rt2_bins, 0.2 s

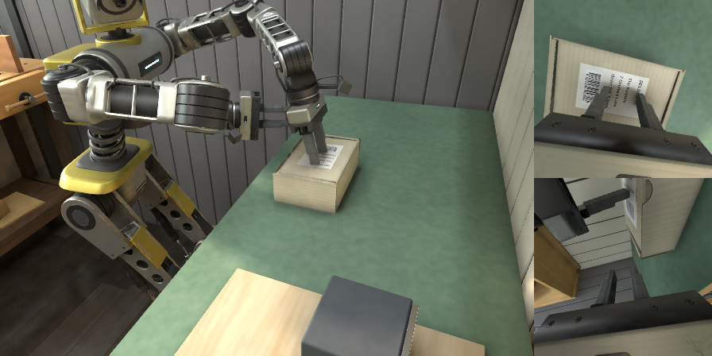R 440 18 114, 96 27 -11, -10 -3 -99, 24. L 524 -106 84, 25 -6 -97, -21 -98 0, 48. Base. Camera 581 -878 492, -19 83 -52, 98 20 -4

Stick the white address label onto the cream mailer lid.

0 128 128 128 128 128 128 199 128 128 128 128 128 128 144 128 128 128
